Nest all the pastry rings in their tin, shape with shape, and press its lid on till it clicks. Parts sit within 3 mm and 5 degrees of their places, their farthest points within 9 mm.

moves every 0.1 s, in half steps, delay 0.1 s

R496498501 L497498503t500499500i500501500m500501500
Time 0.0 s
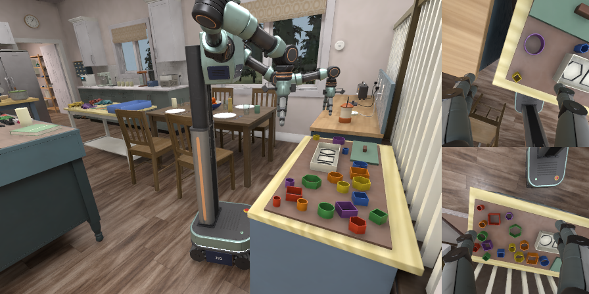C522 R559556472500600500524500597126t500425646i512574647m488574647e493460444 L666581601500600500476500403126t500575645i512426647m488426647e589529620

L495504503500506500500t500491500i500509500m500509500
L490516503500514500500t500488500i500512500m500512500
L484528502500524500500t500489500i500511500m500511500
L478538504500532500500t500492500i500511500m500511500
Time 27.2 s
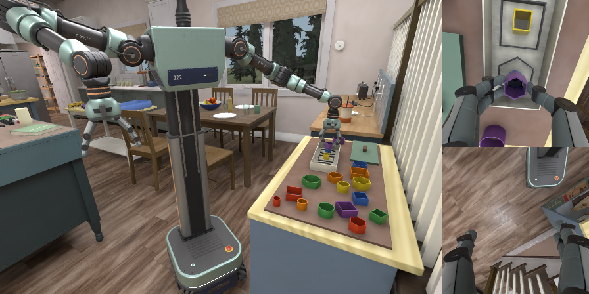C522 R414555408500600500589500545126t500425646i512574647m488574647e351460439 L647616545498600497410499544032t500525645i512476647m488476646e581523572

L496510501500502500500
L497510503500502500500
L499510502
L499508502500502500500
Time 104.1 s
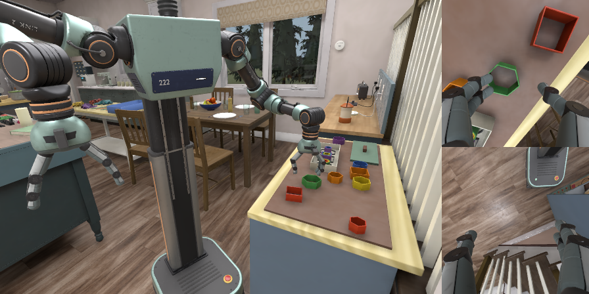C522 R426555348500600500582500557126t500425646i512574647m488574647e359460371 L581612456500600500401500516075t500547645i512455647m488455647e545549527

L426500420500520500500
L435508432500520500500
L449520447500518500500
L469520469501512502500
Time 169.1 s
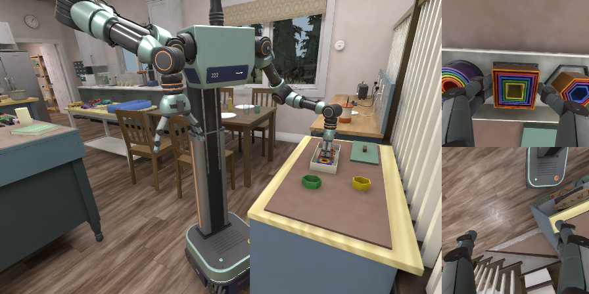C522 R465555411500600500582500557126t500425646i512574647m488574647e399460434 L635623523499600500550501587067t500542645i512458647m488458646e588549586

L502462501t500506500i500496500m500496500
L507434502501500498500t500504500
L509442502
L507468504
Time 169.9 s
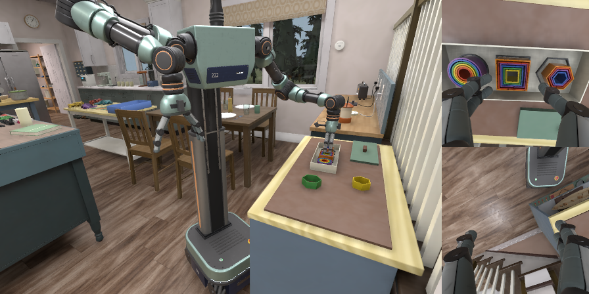C522 R466555411500600500582500557126t500425646i512574647m488574647e399460434 L637612524500600500549500587078t500548645i512453647m488453646e593544589

B500500499
B498502493
B496505480
L499498502 B493509465
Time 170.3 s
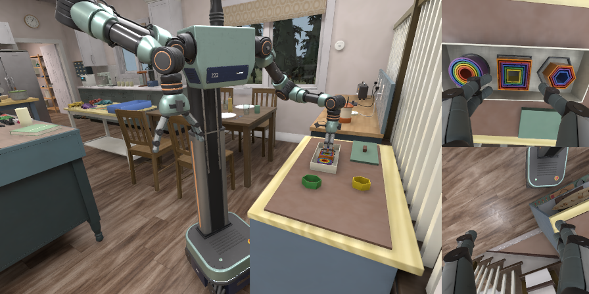C522 R463556412500600500583500555126t500425646i512574647m488574647e397460437 L637612521500600501551500586078t500548645i512453647m488453646e594544588

B491512451
B488515440
B486517433
B485519427
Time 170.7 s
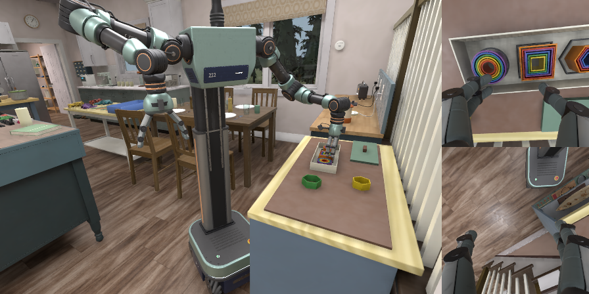C522 R445555426500600500591500541126t500425646i512574647m488574647e384460461 L634612505500600500565500576078t500548645i512453647m488453646e604544578

B485520422
B486519422
B486518426
B487517432
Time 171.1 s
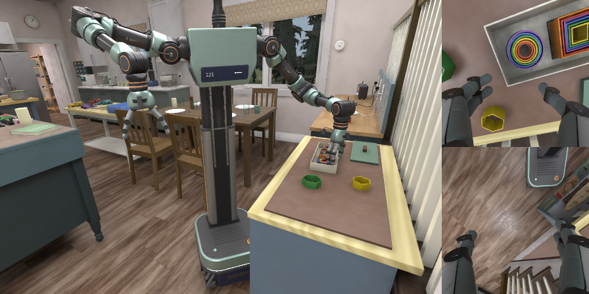C522 R427555445500600500597500522126t500425646i512574647m488574647e375460486 L628612486500600500578500562078t500548645i512453647m488453646e611544565

B489515442
B491512453
B494508467
B496504482
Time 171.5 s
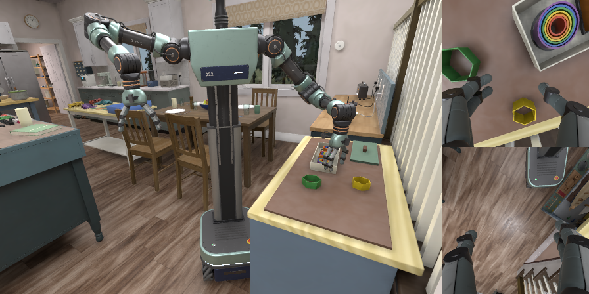C522 R416555463500600500600500507126t500425646i512574647m488574647e370460514 L620612472500600500587500549078t500548645i512453647m488453646e616544551

hold
hold
hold
hold
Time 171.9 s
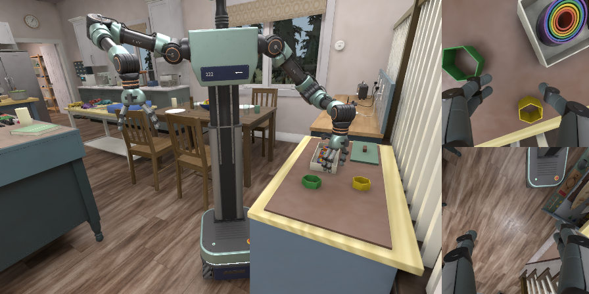C522 R414555465500600500600500505126t500425646i512574647m488574647e370460519 L619612470500600500588500548078t500548645i512453647m488453646e617544549

hold
L525498485500494500500
L551498464498490501500
L576498441498486501500
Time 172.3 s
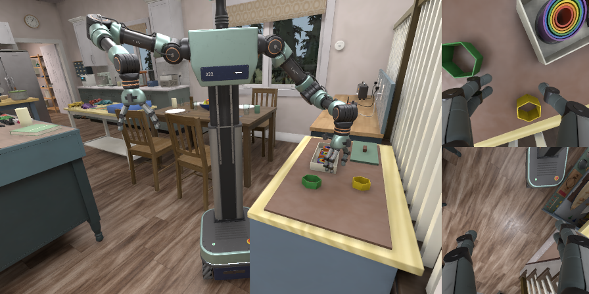C522 R415555465500600500600500505126t500425646i512574647m488574647e370460519 L622612468500600500587500550078t500548645i512453647m488453646e617544548

L584500435500488500500
L576510443500488500500
L559518458500488500500
L530516480
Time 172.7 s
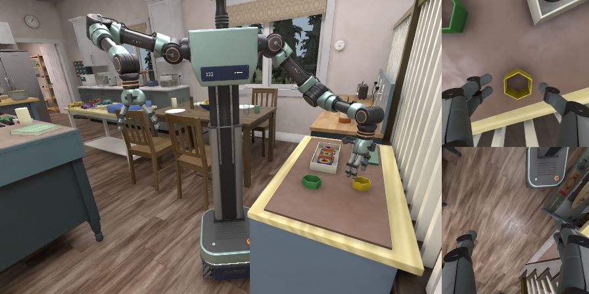C522 R415555465500600500600500505126t500425646i512574647m488574647e370460519 L638614456499600500582501558078t500548645i512453647m488453646e616544533

L511506493
hold
hold
hold
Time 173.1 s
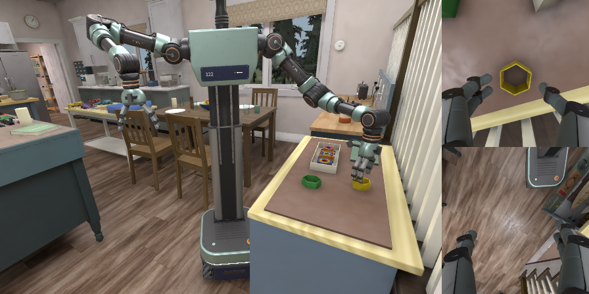C522 R415555465500600500600500505126t500425646i512574647m488574647e370460520 L641615454499600500581500559078t500548645i512453647m488453646e614544527

L501500502
hold
hold
L501516502t500491500i500508500m500509500
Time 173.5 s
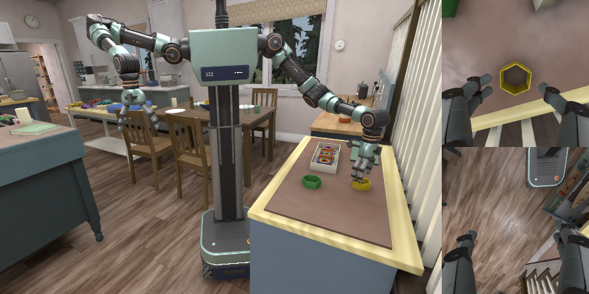C522 R415555465500600500600500505126t500425646i512574647m488574647e370460519 L641615454499600500581500559078t500548645i512453647m488453646e614544527

L501534502t500487500i500512500m500512500
L499540502t500488500i500512500m500512500
L499530502499500498500t500498500i500502500m500502500
L499516502t500495499i500504499m500504499
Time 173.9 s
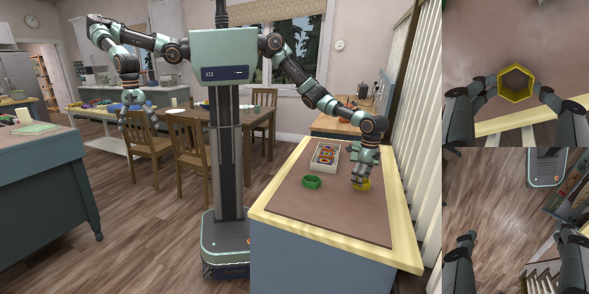C522 R415555465500600500600500505126t500425646i512574647m488574647e370460519 L641622454499600500581500559058t500538645i512463647m488463647e612545526

L501506502t500490498i500506499m500507499
Lt500489498i500508499m500508499
L501496502t500488498i500509499m500509499
L500482500
L501464502i500509499m500509499
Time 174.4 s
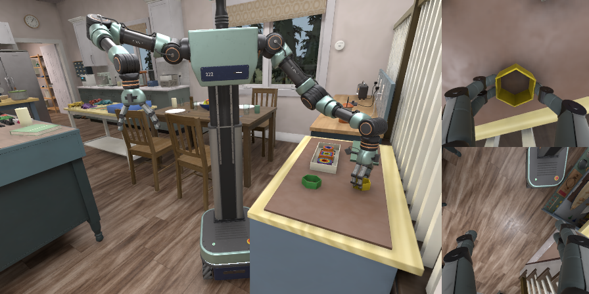C522 R415555465500600500600500505126t500425646i512574647m488574647e370460519 L641623454500600500581500559056t500536645i512464646m488464646e611546525

L500442506
L496430517
L489444538
L481470561
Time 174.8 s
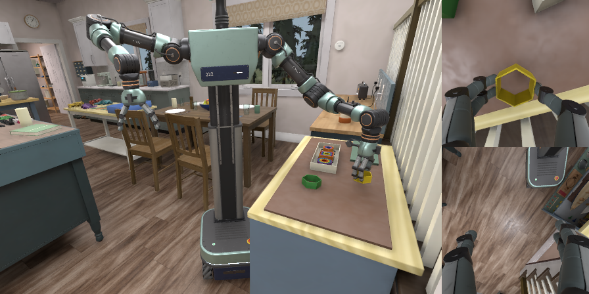C522 R415555465500600500600500505126t500425646i512574647m488574647e370460519 L641613455501600500581500559055t500536645i512464646m488464646e616543530

L475488585
L469494597
L470498592
L475500572
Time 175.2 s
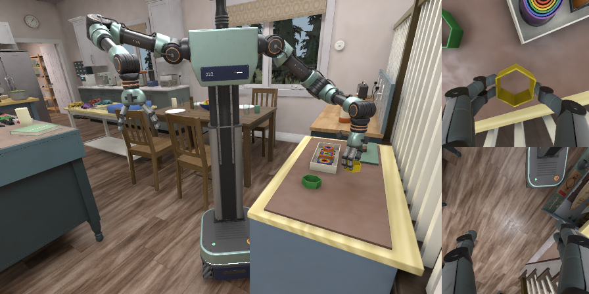C522 R415555465500600500600500505126t500425646i512574647m488574647e370460519 L636609470501600500581499559055t500536645i512464646m488464646e625535548

L486500541
L493498514501502502500
hold
hold
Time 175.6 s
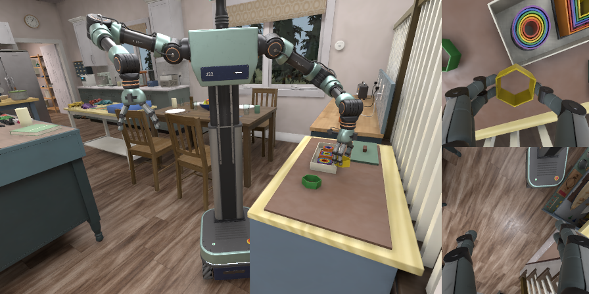C522 R415555465500600500600500505126t500425646i512574647m488574647e370460519 L632609480500600500581500559055t500536645i512464646m488464646e631526555

B499500501
B492503504
B479508511
B463513519
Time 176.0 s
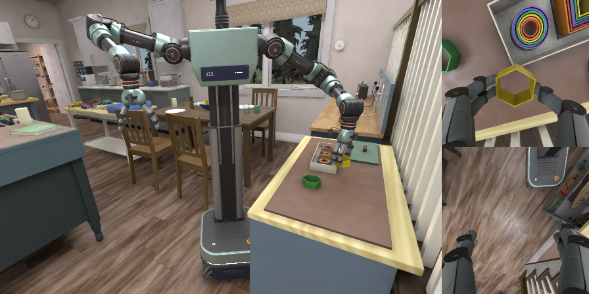C522 R415556465500600500600500505126t500425646i512574647m488574647e370460520 L632609480500600500581500559055t500536645i512464646m488464646e631526556

B451516525
B445518528
B443519529
B447518528
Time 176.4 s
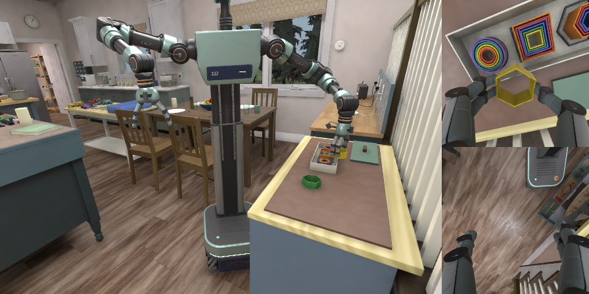C522 R427555478500600500599500512126t500425646i512574647m488574647e377461530 L642609508500600500577500564055t500536645i512464646m488464646e637525583

B458514522
B473509515
L496500491 B487504507
hold
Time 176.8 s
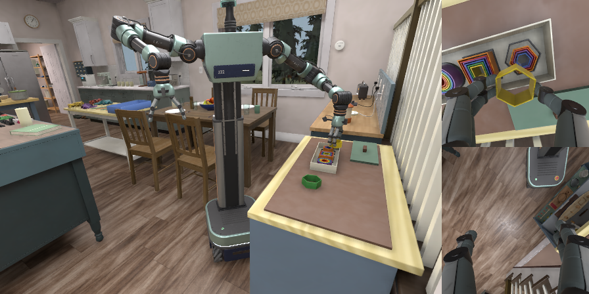C522 R438555494500600499598500519126t500425646i512574647m488574647e386460541 L651609538500600499572501569055t500536645i512464646m488464646e639526612

hold
hold
hold
hold
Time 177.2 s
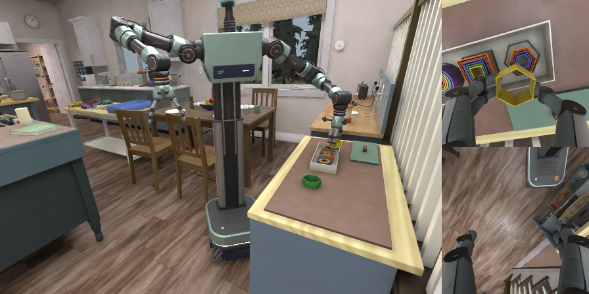C522 R437556491500600501598500518126t500425646i512574647m488574647e386460540 L651609536500600500573500569055t500536645i512464646m488464646e639526611

hold
hold
hold
hold
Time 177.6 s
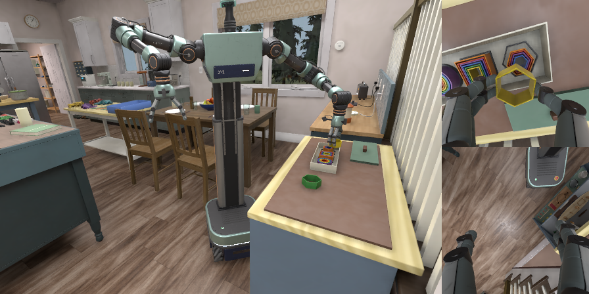C522 R437555493500600500598500519126t500425646i512574647m488574647e386460540 L651609537500600500573500569055t500536645i512464646m488464646e639526611

hold
L494498516500510500500
L485498531500522500500
L481504538498526501500
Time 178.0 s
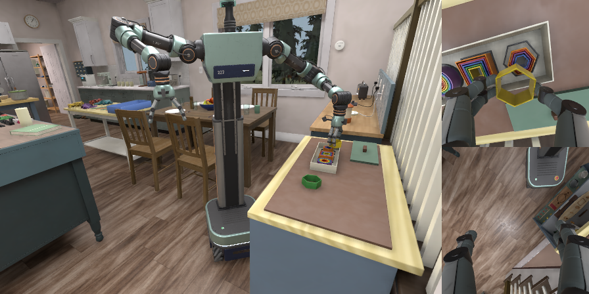C522 R437555492500600500598500518126t500425646i512574647m488574647e386460540 L650610538500600500576500565055t500536645i512464646m488464646e641522613

L482510536498524501500
L486512526500520500500
L493510514500514500500
L498508507
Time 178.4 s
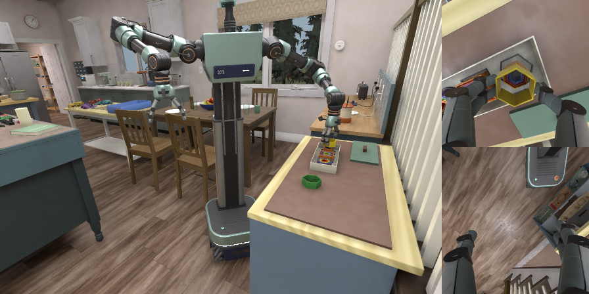C522 R437555493500600500598500518126t500425646i512574647m488574647e386460540 L647611544500600500584500554055t500536645i512464646m488464646e643518615

L499506504500502500500
hold
hold
hold
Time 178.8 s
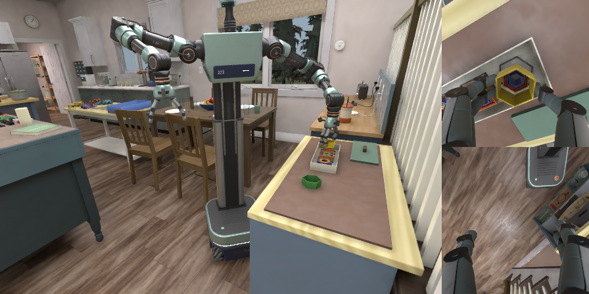C522 R437555493500600500598500518126t500425646i512574647m488574647e386460540 L647613545500600500586500551055t500536645i512464646m488464646e642519616

L500498500
L500502500502502499500
L500506500
L500508500
L501510502
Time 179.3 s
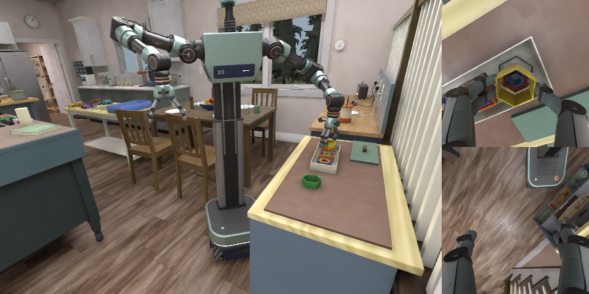C522 R437555492500600500598500518126t500425646i512574647m488574647e386460540 L647614544500600501587500550055t500536645i512464646m488464646e640521616

L499510502
L499510502
L499510502
L499512502
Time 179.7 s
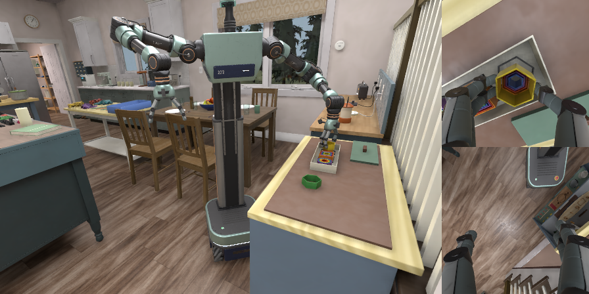C522 R437555493500600500598500518126t500425646i512574647m488574647e386460540 L647616544500600501587500550055t500536645i512464646m488464646e638526616

L499510502
L499510502
L501510502
L501510502
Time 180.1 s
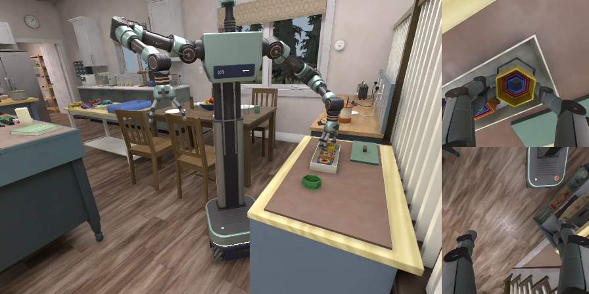C522 R437555492500600500598500518126t500425646i512574647m488574647e386460540 L647619545500600501587500550055t500536645i512464646m488464646e636529616

L499510502
L499510502
L501510502
L501508502
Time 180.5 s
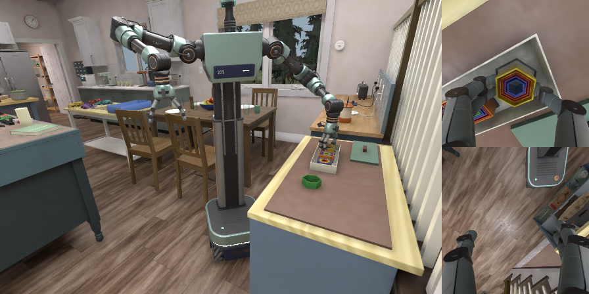C522 R437555492500600500598500518126t500425646i512574647m488574647e386460540 L647621545500600501587500550055t500536645i512464646m488464646e634531616

L500504500
hold
hold
hold
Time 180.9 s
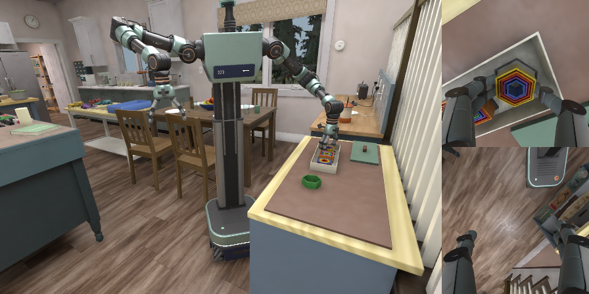C522 R437555492500600500598500518126t500425646i512574647m488574647e386460540 L647622544500600501587500550056t500537645i512464646m488464646e633532616

L499500502t500493499i500505499m500505499
Lt500499500i500501500m500501500
Lt500501500i500499500m500499500
Lt500502500i500497500m500497500
L501498502t500503500i500496500m500496500
L501492502500498500500t500506500i500494500m500494500
L499462498498492501500t500509500i500492500m500492500
L493434489498486501500
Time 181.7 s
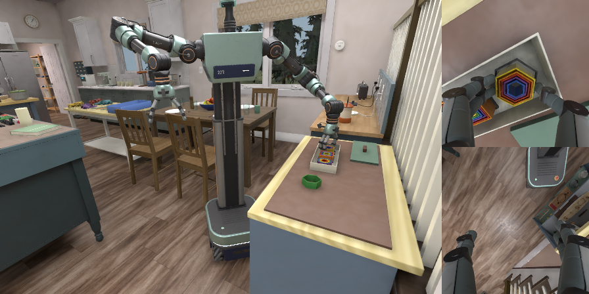C522 R437555492500600500598500518126t500425646i512574647m488574647e386460540 L647621545500600501586500551066t500542645i512459646m488459646e634532616

L478442471500482500500
L462470450500480500500m500498500
L448488427500480500500
L443494414500482500500
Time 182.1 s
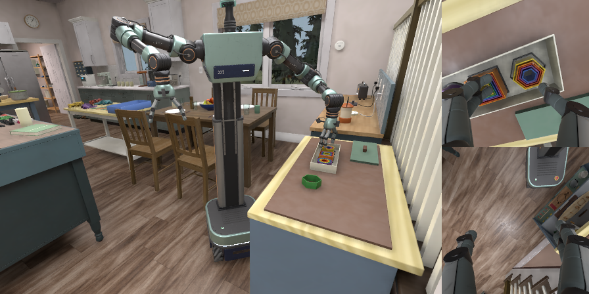C522 R437555493500600500598500518126t500425646i512574647m488574647e386460540 L642612537500600500579500562077t500548645i512454646m488454646e636529614

L434498404500482500500
L434498404500482500500
L434498404500480500500
L434498404500480500500
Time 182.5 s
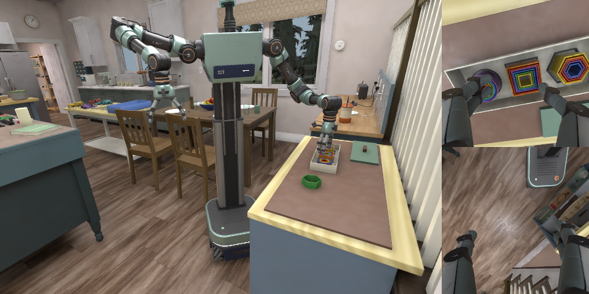C522 R437555492500600500598500518126t500425646i512574647m488574647e386460540 L629612517499600500570500572077t500548645i512454646m488454646e619551598

L434498405499482498500
L437498407499482498500
L437498407498480501500
L437498409498482501500
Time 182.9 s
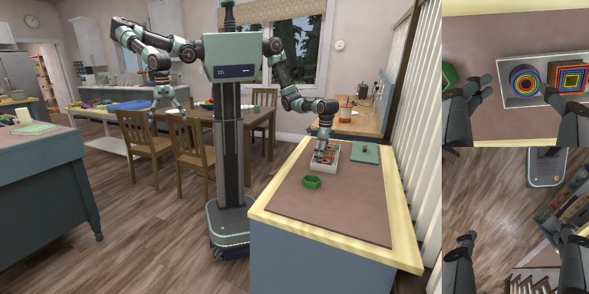C522 R437555492500600500598500518126t500425646i512574647m488574647e386460540 L614612494500600500558500582077t500548645i512454646m488454646e597559572

L437498407500482500500
L436498405499482498500
L436498405498480499500
L440500410498480501500
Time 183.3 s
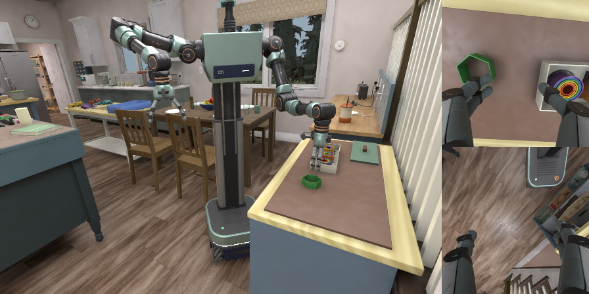C522 R437556492500600500598500518126t500425646i512574647m488574647e386460541 L600612474500600500546500589077t500548645i512454646m488454646e584554552

L450510426498482501500
L463518444498484501500
L480518470500490500500
L494508491
